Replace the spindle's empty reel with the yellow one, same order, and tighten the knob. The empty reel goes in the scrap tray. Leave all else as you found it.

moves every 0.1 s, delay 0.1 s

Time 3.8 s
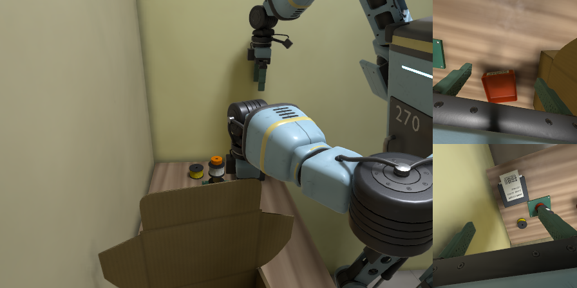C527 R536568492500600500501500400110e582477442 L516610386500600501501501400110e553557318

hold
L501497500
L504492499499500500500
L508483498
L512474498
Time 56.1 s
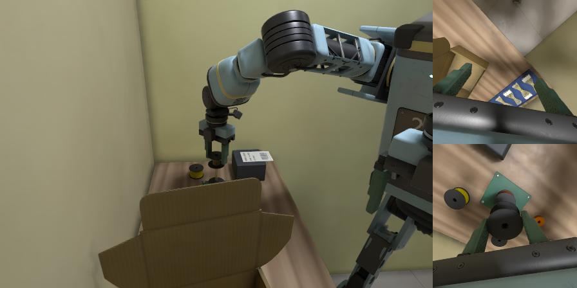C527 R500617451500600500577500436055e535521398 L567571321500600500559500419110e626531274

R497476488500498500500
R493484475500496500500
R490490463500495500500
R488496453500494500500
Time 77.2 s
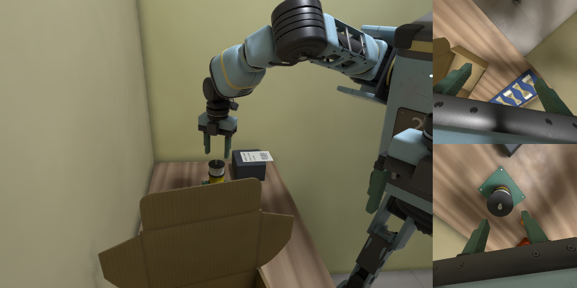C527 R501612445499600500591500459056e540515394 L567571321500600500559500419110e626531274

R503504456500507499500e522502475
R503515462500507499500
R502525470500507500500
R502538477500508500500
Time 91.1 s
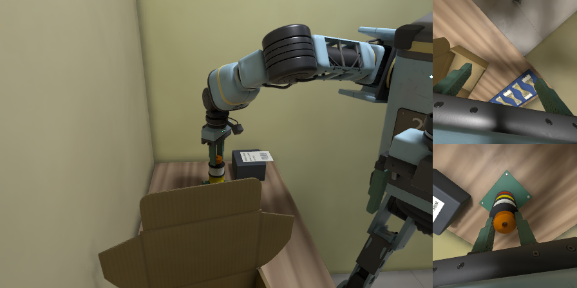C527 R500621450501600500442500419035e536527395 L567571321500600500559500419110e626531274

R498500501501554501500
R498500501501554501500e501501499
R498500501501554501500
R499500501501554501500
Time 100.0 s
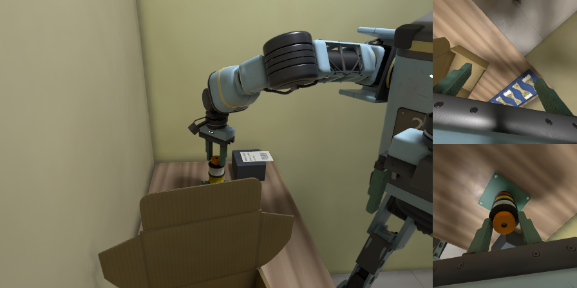C527 R500622450500600500417500555045e536529394 L567571321500600500559500419110e626531274

R500500500500446499500
R500499500500447499500e499497502
R500499500500447500500
R500500500500446500500e500496502
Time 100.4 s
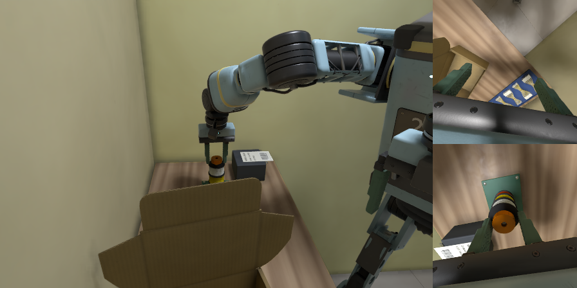C527 R500622451500600500401500488045e536529394 L567572321500600500559500419110e626531274

R500501500501446500500
R500500500500446500500e499496502
R501500500500446499500
R500500500500446500500
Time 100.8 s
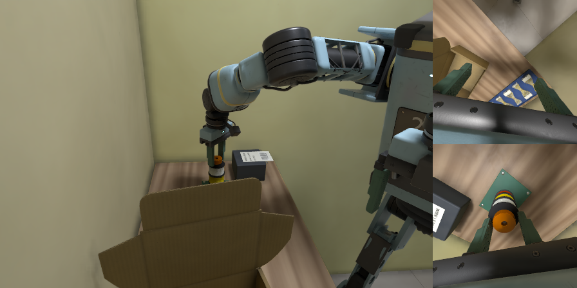C527 R500622451500600500448500414045e536527395 L567572321500600500559500419110e626531274

R499499500500446500500e500496502
R500500500501446500500
R500500500501447500500e499495503
R501501500500447499500
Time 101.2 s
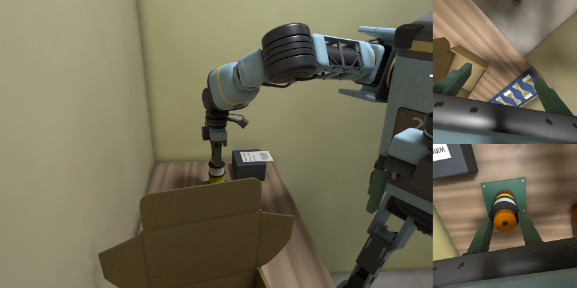C527 R500622451500600500527500404045e536526396 L567571321500600500559500419110e626531274

R500500500500446499500
R500500500500446500500e500496502
R500500500500446500500
R500500500500450500460e499495503
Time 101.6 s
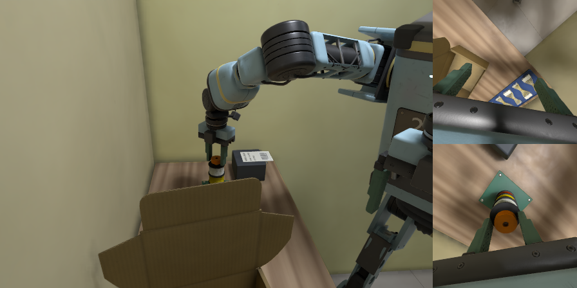C527 R500622451500600500588500453045e535525397 L567571321500600500559500419110e626531274

R500500500500471500460
R500500500500497500460
R499499500500524500500
R499499500500544501500e501503498
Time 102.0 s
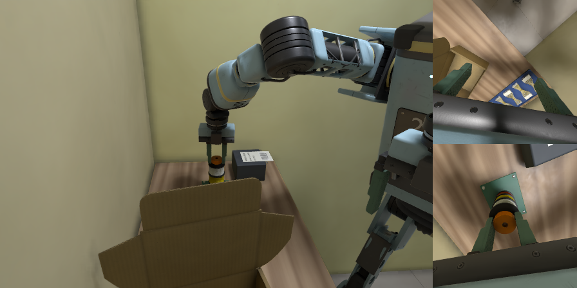C527 R500622451500600500600500494035e535524398 L567571321500600500559500419110e626531274

R499499500500553501500
R499499500500554500500
R498499500500554501500e501503498
R498499500500554501500
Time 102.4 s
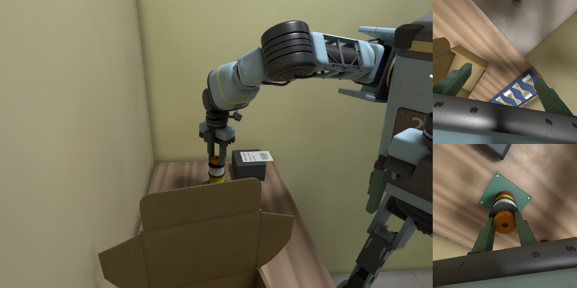C527 R500622451501600500571499430035e535526396 L567571321500600500559500419110e626531274

R498499500500554501500
R498499500500554501500e500502498
R498499501501554501500
R498499501501554501500e501501499
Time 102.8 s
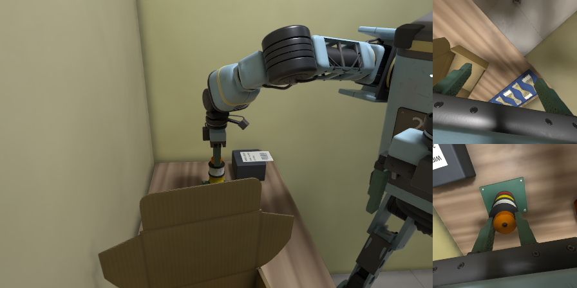C527 R500622450501600499498499400035e536527396 L567571321500600500559500419110e626531274

R498499501501554501500
R498499501501554501500
R498499501501554501500e500503498
R498499501501554501500
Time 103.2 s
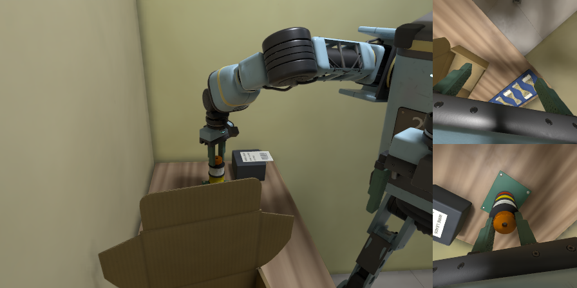C527 R500622450500600499434500425035e536528395 L567571321500600500559500419110e626531274

R498499501501554501500
R498499501501554501500e501501499
R498499501501554501500
R499499501501554500500
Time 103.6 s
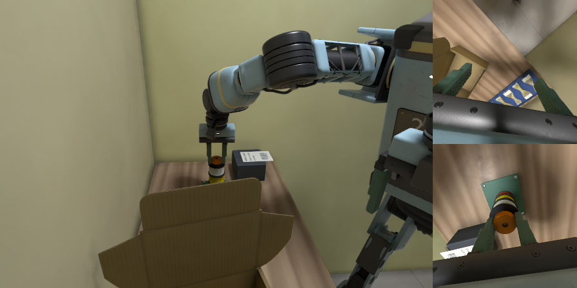C527 R500622450500600499400500506035e536529394 L567571321500600500559500419110e626531274

R499499501501554500500e501501499
R499499501501554501500
R499499501501554501500
R499499501500554500500
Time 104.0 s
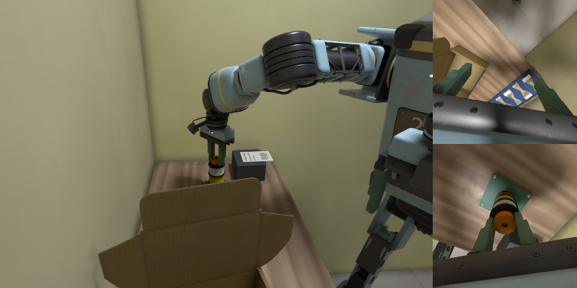C527 R500622450500600499429501570035e536530394 L567571321500600500559500419110e626531274

R499499501500554500500e500500500
R499499501500554500500
R499499501500554500500e500499499
R499499500500550501500
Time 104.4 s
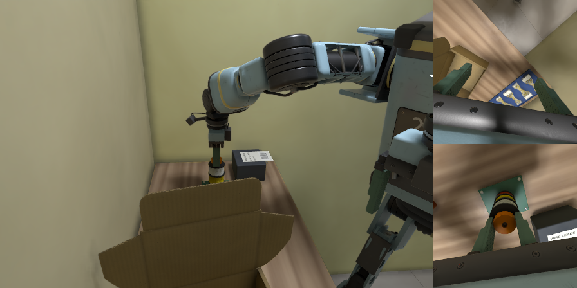C527 R500622450500600499512500599035e536531394 L567571321500600500559500419110e626531274

R499499500500531500500
R499499500500511500500
hold
hold
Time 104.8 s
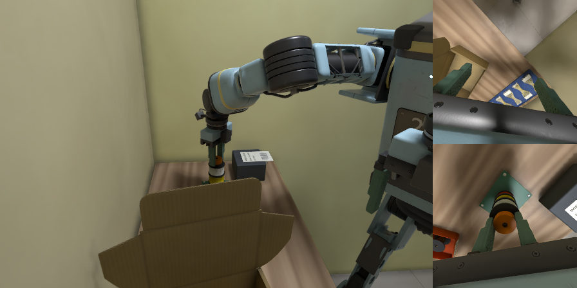C527 R500622450500600500556500583035e536531393 L567571321500600500559500419110e626531274

R499499500501497500510
R499499500501492500500
R499499500500474500500e500497501
R500500500500456500500
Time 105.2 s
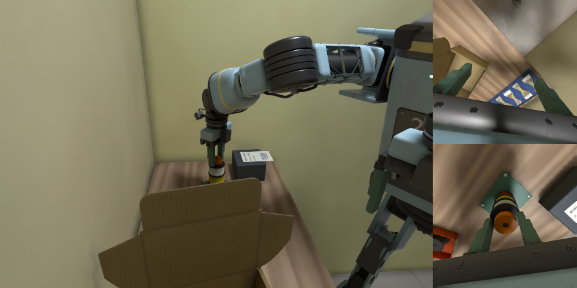C527 R500622451500600500554500584043e537531393 L567571321500600500559500419110e626531274

R500500501500448500500e499497501
R501501500500446500500
R501500500500446500500e500498501
R500499500501446500500
